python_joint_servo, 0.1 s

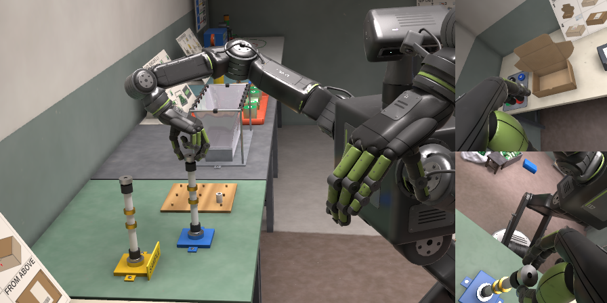R joints 126 46 -129 77 142 -113 -136, 410 -324 248, -1 0 -100, -95 32 1, 28, tips 15 24 124, 24 66 125, 6 68 126, -10 40 66, -22 39 59. L joints 26 116 14 93 116 -90 9, 328 462 456, 0 0 -100, -100 0 0, 96, tips 15 12 123, 21 -106 124, 4 -106 125, -13 -107 122, -28 -104 102. Torso joints 352. Base. Camera 657 1010 757, -24 -91 -35, -96 27 -5
right.servo_j([2.206, 0.795, -2.257, 1.342, 2.471, -1.979, -2.369])
right.gripper.move(0.028)
right.move_thumb(0.015, 0.024, 0.124)
right.move_index(0.024, 0.066, 0.125)
right.move_middle(0.006, 0.068, 0.126)
right.move_ring(-0.010, 0.040, 0.066)
right.move_little(-0.022, 0.039, 0.059)
left.servo_j([0.447, 2.026, 0.248, 1.617, 2.018, -1.576, 0.151])
left.gripper.move(0.096)
left.move_thumb(0.015, 0.012, 0.123)
left.move_index(0.021, -0.106, 0.124)
left.move_middle(0.004, -0.106, 0.125)
left.move_ring(-0.013, -0.107, 0.122)
left.move_little(-0.028, -0.104, 0.102)
torso.move(0.352)
base.move(0.000, 0.000, 0.000)

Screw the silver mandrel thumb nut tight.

right.servo_j([2.177, 0.938, -2.157, 1.371, 2.520, -1.842, -1.944])
right.gripper.move(0.010)
right.move_thumb(0.017, 0.044, 0.119)
right.move_index(0.022, 0.058, 0.123)
right.move_middle(0.005, 0.060, 0.123)
right.move_ring(-0.010, 0.040, 0.063)
right.move_little(-0.021, 0.040, 0.057)
left.servo_j([0.449, 2.025, 0.247, 1.619, 2.017, -1.576, 0.151])
